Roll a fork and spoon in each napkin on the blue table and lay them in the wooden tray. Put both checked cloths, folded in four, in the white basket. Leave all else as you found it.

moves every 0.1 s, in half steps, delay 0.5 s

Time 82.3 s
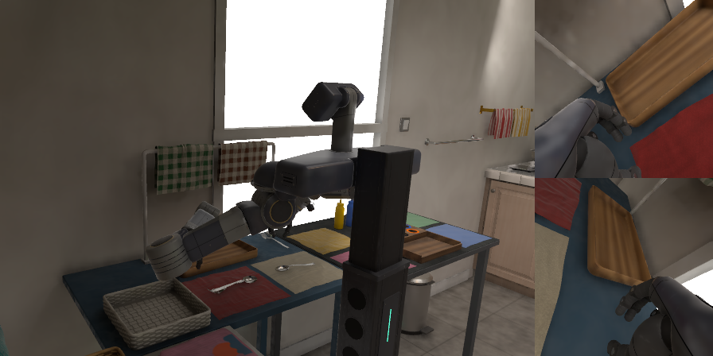C512 R518659691488599508404490475032t515523624i524570625m506571625r490540566l479539559e615602662 L443654595500600500560500420039t514481624i524427625m506426625r490460566l479461560e444607495

R493498536502480496500t500499500
R493498531503484497500m500499500
R495498524501488499500i500501500m500501500
R495498518501492499500t500504499i500498500m500499500r500500499
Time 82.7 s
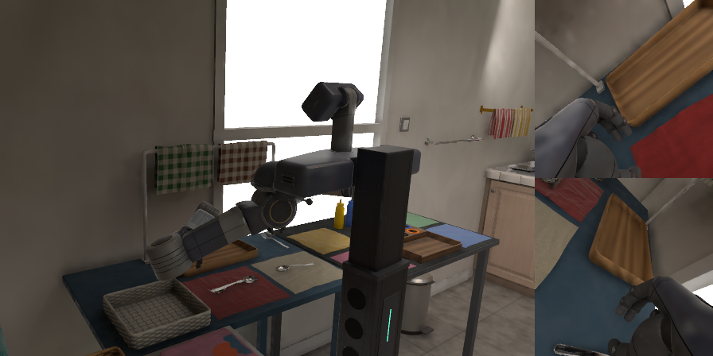C512 R516659702489599507411494454029t515526624i524570625m506570625r490540566l479539559e601601667 L443654595500600500560500420039t514481624i524427625m506426625r490460566l479461560e444607495

R497500514501496499500t500501500i500499500
R495508510t500503500
R497520506t500499500i500499500m500498500
R497534503t500502500i500498500m500499500
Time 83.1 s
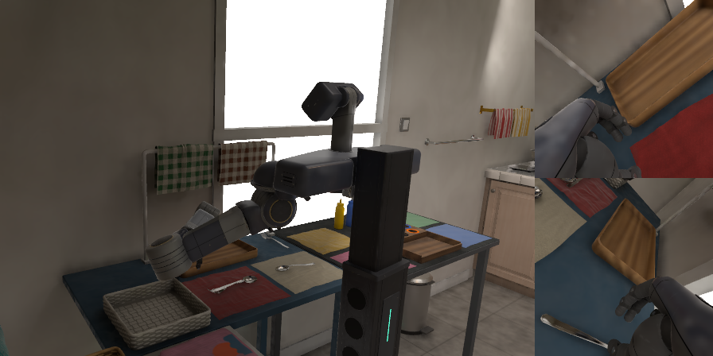C512 R514659709491599506418496443030t515525624i524570625m506570625r490540567l479539559e591599669 L443654595500600500560500420039t514481624i524427625m506426625r490460566l479461560e444607495

R497540503t500499500i500499500m500499500
R499536501t500503500i500499500
R500524500t500499500i500501500m500501500
R501512499i500500501m500499500
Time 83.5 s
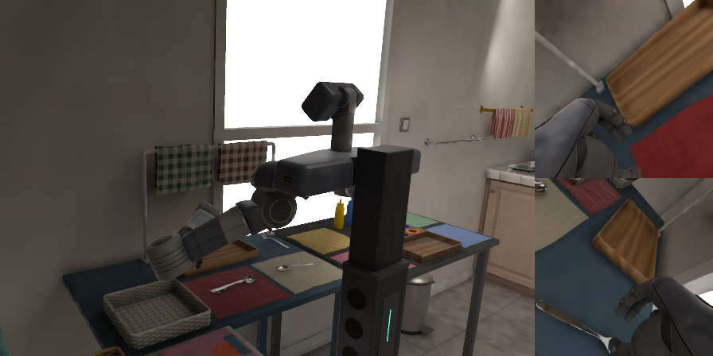C512 R513660713491599506420497440027t515527624i524569625m506569625r490540566l479539559e583598669 L443654595500600500560500420039t514481624i524427625m506426625r490460566l479461560e444607495

Ri500500501
Ri500499500
Ri500500499
hold
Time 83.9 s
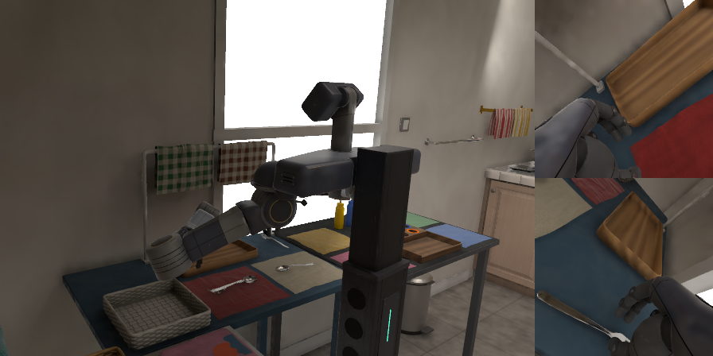C512 R512669714491599506420497440025t515528624i524567625m506568625r490540566l479539559e577602668 L443654595500600500560500420039t514481624i524427625m506426625r490460566l479461560e444607495

hold
hold
R500496497
hold
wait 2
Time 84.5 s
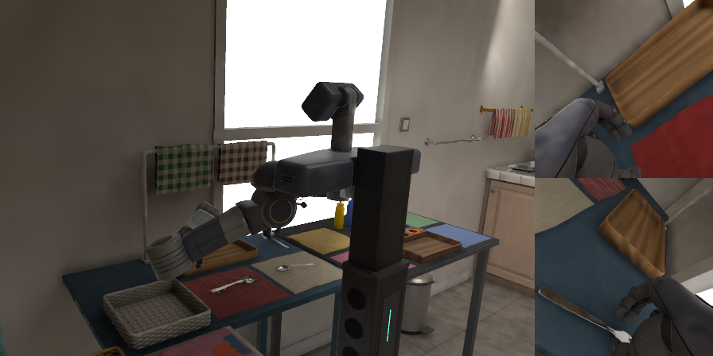C512 R512670714491599506420497440026t515527624i524568625m506567625r490540566l479539559e576602668 L443654595500600500560500420039t514481624i524427625m506426625r490460566l479461560e444607495

R503502497
R504506499
R504512499
R503514497
R503512497
R504508499
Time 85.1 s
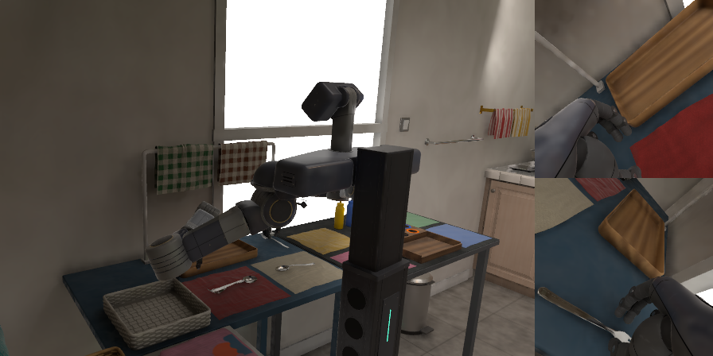C512 R512670714491599506420497440026t515527624i524568625m506567625r490540566l479539559e576602668 L443654595500600500560500420039t514481624i524427625m506426625r490460566l479461560e444607495

R503504497
hold
hold
Rt500502501i500497501m500497501
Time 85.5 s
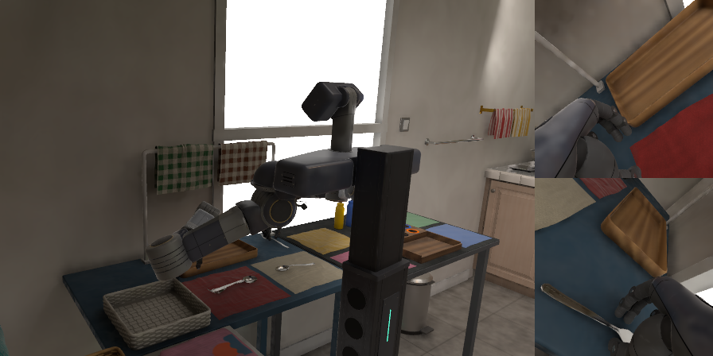C512 R512672714491599506420497440026t515527624i524568625m506567625r490540566l479539559e575603667 L443654595500600500560500420039t514481624i524427625m506426625r490460566l479461560e444607495

Rt500503500i500496500m500496500
Rt500504500i500495500m500495500
Rt500505500i500494500m500495500
Rm500495500
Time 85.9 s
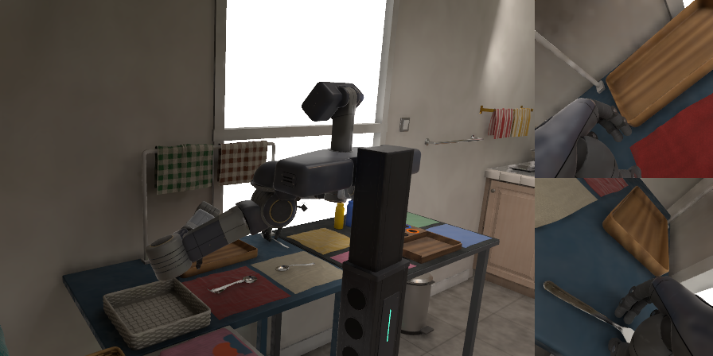C512 R513673714491599507420497440026t515527624i524568625m506567625r490540566l479539559e574604667 L443654595500600500560500420039t514481624i524427625m506426625r490460566l479461560e444607495

Rt500505500i500495500m500495500
Rt500506500i500494500m500495500
Rt500506500i500494500m500495500
Rt500507500i500494500m500495500
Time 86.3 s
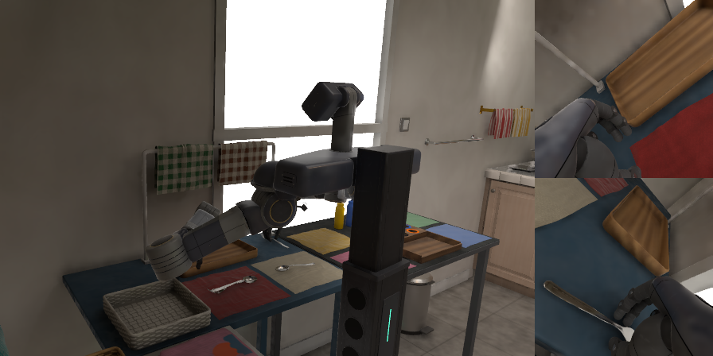C512 R513673714491599507420497440020t515528624i524563625m506563625r490540566l479539559e574603667 L443654595500600500560500420039t514481624i524427625m506426625r490460566l479461560e444607495

Rt500508500i500494500m500497500
Rt501507498i499498499m500498499
Rt501511496i499497498m500496497r500500498l500501498
Rt502514494i498496497m499494496r500500497l501500497
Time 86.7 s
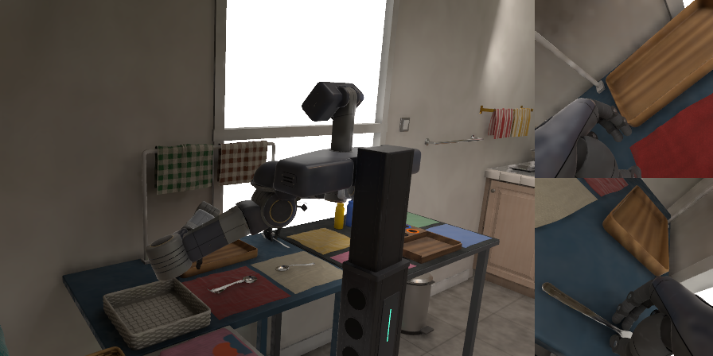C512 R513673714491599507420497440010t515532625i524557626m506557625r490540566l479539559e574603667 L443654595500600500560500420039t514481624i524427625m506426625r490460566l479461560e444607495

Ri499496498l501501497
Rt501513496i499495498m499493497r500500497l501501497
Rt500506499m500496499r500500497
Rt500505499m500499500l500500498
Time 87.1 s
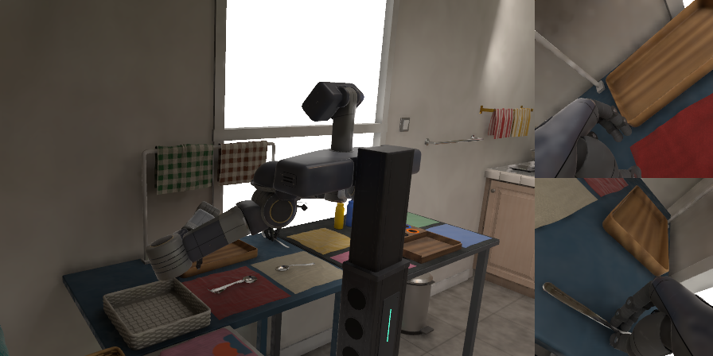C512 R513673714491599507420497440005t515533626i524552626m506555626r490540566l479539559e574603667 L443654595500600500560500420039t514481624i524427625m506426625r490460566l479461560e444607495

Rm500499500r500500497l500500498
Rt501506498l500500498
R503498497t501506498m500498499r500501497l500501498
R503494497l500501498
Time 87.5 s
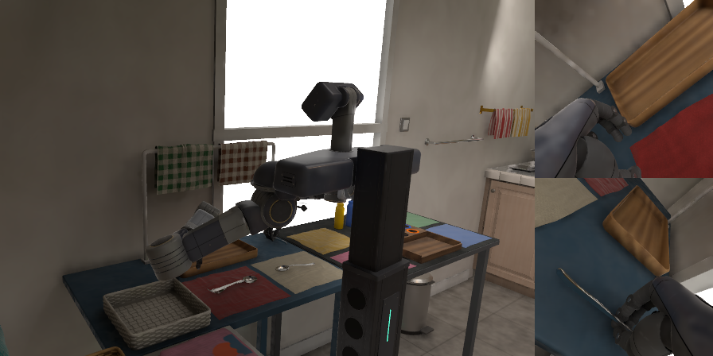C512 R512674714491599506420497440000t515542622i523550624m505550623r490540562l479540555e574604667 L443654595500600500560500420039t514481624i524427625m506426625r490460566l479461560e444607495

R502488496t501506498
R502482496t501504498i499497499r499501498l500501499
R504478496t500501500i500499500m501500500r499501499
R504478496t500499500r499501500l500500501
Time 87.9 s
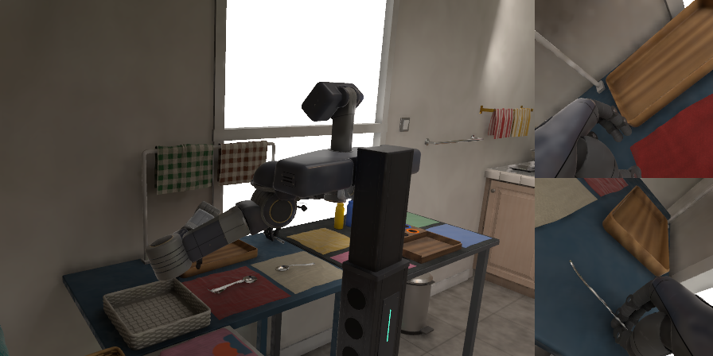C512 R513674714491599506420497440000t515542623i523550624m506551624r490540559l479540553e574604667 L443654595500600500560500420039t514481624i524427625m506426625r490460566l479461560e444607495

R503480494m500501500r500501502
R502480496t500501500r500500502l501499502e504486507
R502480496
R502480496m500499500
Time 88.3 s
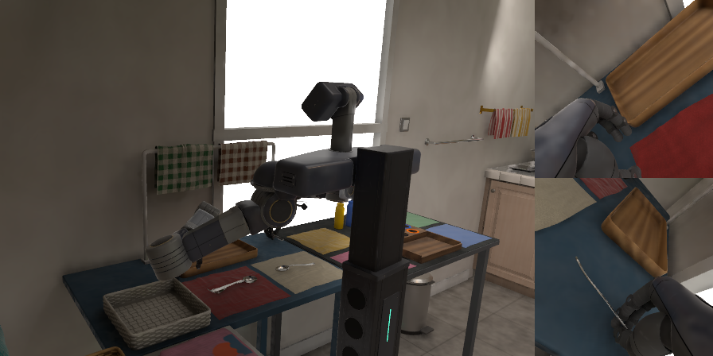C512 R513671714491599506420497440000t515542623i523551625m506551624r490541557l478542551e577603668 L443654595500600500560500420039t514481624i524427625m506426625r490460566l479461560e444607495

R504480496r500500501l500500501
hold
hold
hold
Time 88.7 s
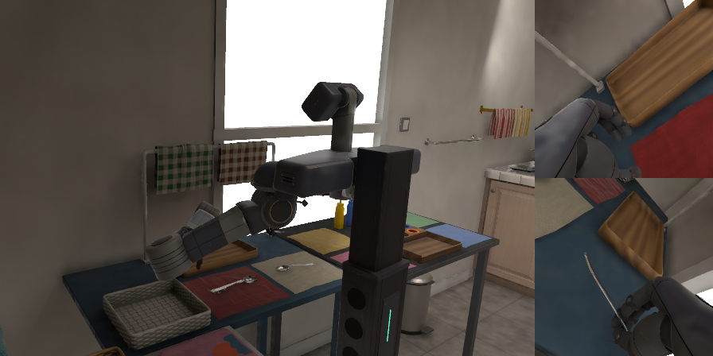C512 R513667714491599506420497440000t515541623i524551625m506552624r490542558l479541553e579601668 L443654595500600500560500420039t514481624i524427625m506426625r490460566l479461560e444607495

R500498497
hold
R502500496
R502506496
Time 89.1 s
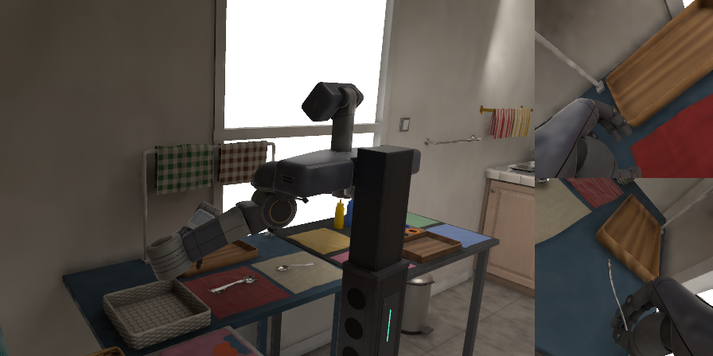C512 R513664713491599507420497440000t515541623i524551625m506552624r490542560l478541554e581600669 L443654595500600500560500420039t514481624i524427625m506426625r490460566l479461560e444607495

R503512494499502499500
R503518492
R503520489500504497500
R505516487500506497500
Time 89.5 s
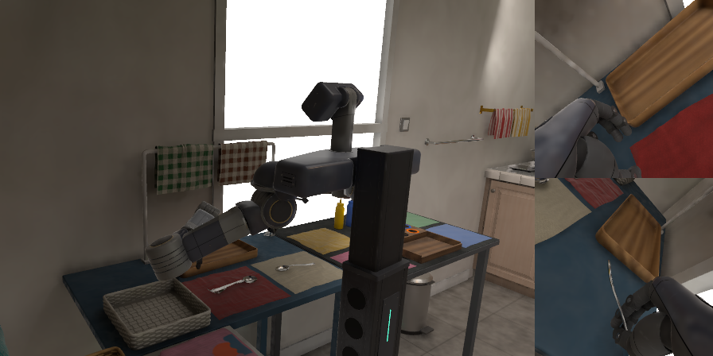C512 R513664713491599506420497440000t515541623i524551625m506552624r490542560l478541554e581600669 L443654595500600500560500420039t514481624i524427625m506426625r490460566l479461560e444607495

R503510486499508499500
R503504486499510499500
R504500483499514499500
R504500480499520499500
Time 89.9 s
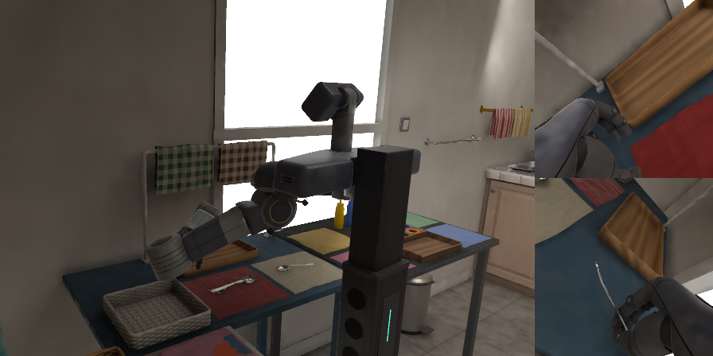C512 R514668712492600506420497441000t515541623i524551625m506551624r490542560l478541554e581601669 L443654595500600500560500420039t514481624i524427625m506426625r490460566l479461560e444607495

R504500478497524500500t500502499i499498500
R504498475496528498500r500500499e544500495
R504498475496532498500t501503499m500499500e544496495
R503498476496534498500e544494492
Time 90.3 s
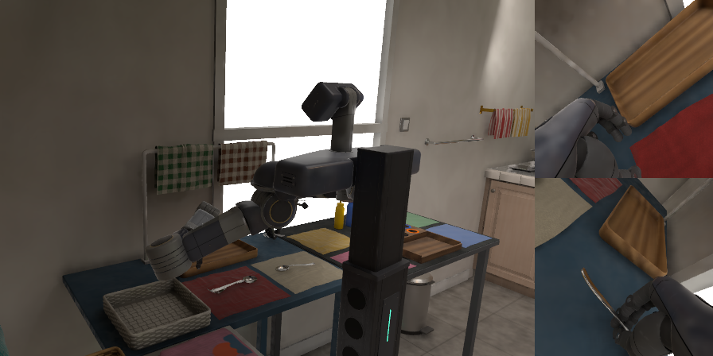C512 R514670710494600506416498447000t515541623i524551625m506551624r490542560l478541554e586603668 L443654595500600500560500420039t514481624i524427625m506426625r490460566l479461560e444607495

R503500473496534498500i500498499l501500499
R503500473497532497500
R501498475497532500500
R501498475497530500500m500499499
